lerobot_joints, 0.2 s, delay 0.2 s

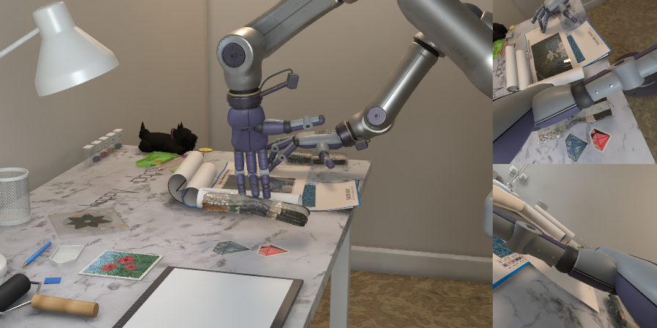R joints -28 75 84 -4 -30 -17, 641 168 726, 33 29 -90, 69 58 44, 98, tips 134 1 35, 28 115 137, 5 116 138, -21 151 116. L joints 30 29 88 -14 56 -62, 373 549 845, -46 29 -84, -62 57 54, 82, tips 134 -1 35, 28 -115 137, 6 -83 138, -18 -116 134. Camera -645 1591 1284, 69 -68 -26, -70 -71 0
{"right_j1.pos": -27.9, "right_j2.pos": 74.8, "right_j3.pos": 83.6, "right_j4.pos": -3.5, "right_j5.pos": -29.5, "right_j6.pos": -17.2, "right_grip.pos": 93, "right_thumb_x.pos": 134.1, "right_thumb_y.pos": 1.0, "right_thumb_z.pos": 34.8, "right_index_x.pos": 28.4, "right_index_y.pos": 114.7, "right_index_z.pos": 137.3, "right_middle_x.pos": 5.5, "right_middle_y.pos": 116.3, "right_middle_z.pos": 137.9, "right_ring_x.pos": -21.2, "right_ring_y.pos": 150.7, "right_ring_z.pos": 116.2, "left_j1.pos": 30.0, "left_j2.pos": 29.0, "left_j3.pos": 88.2, "left_j4.pos": -13.9, "left_j5.pos": 56.3, "left_j6.pos": -62.4, "left_grip.pos": 78, "left_thumb_x.pos": 134.0, "left_thumb_y.pos": -0.5, "left_thumb_z.pos": 34.7, "left_index_x.pos": 28.4, "left_index_y.pos": -115.0, "left_index_z.pos": 137.2, "left_middle_x.pos": 5.5, "left_middle_y.pos": -83.2, "left_middle_z.pos": 138.3, "left_ring_x.pos": -17.7, "left_ring_y.pos": -116.4, "left_ring_z.pos": 133.9}

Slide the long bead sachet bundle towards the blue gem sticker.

{"right_j1.pos": -27.8, "right_j2.pos": 75.2, "right_j3.pos": 83.0, "right_j4.pos": -2.8, "right_j5.pos": -27.8, "right_j6.pos": -17.7, "right_grip.pos": 78, "right_thumb_x.pos": 134.1, "right_thumb_y.pos": 1.0, "right_thumb_z.pos": 34.8, "right_index_x.pos": 28.4, "right_index_y.pos": 112.2, "right_index_z.pos": 138.2, "right_middle_x.pos": 5.5, "right_middle_y.pos": 106.5, "right_middle_z.pos": 139.8, "right_ring_x.pos": -20.9, "right_ring_y.pos": 150.5, "right_ring_z.pos": 116.3, "left_j1.pos": 28.5, "left_j2.pos": 27.4, "left_j3.pos": 86.8, "left_j4.pos": -13.6, "left_j5.pos": 59.5, "left_j6.pos": -61.7, "left_grip.pos": 77, "left_thumb_x.pos": 134.0, "left_thumb_y.pos": -0.4, "left_thumb_z.pos": 34.6, "left_index_x.pos": 28.4, "left_index_y.pos": -115.1, "left_index_z.pos": 137.0, "left_middle_x.pos": 5.5, "left_middle_y.pos": -82.4, "left_middle_z.pos": 138.0, "left_ring_x.pos": -17.1, "left_ring_y.pos": -115.5, "left_ring_z.pos": 134.0}
